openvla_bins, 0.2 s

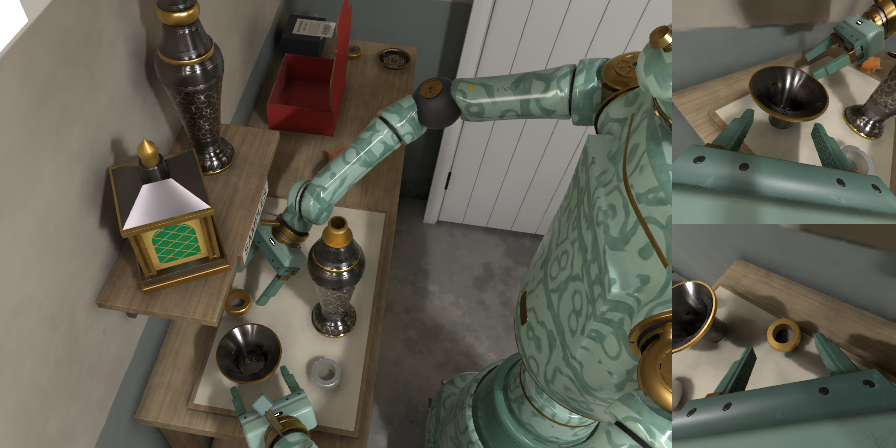R -166 115 1117, -58 75 33, -57 -65 50, 82. L -130 278 989, -40 -38 84, 90 -32 28, 80. Base. Camera 1816, 2 -62 -78

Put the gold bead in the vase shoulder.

125 133 130 122 126 136 189 125 125 134 128 128 128 187 128 128 128
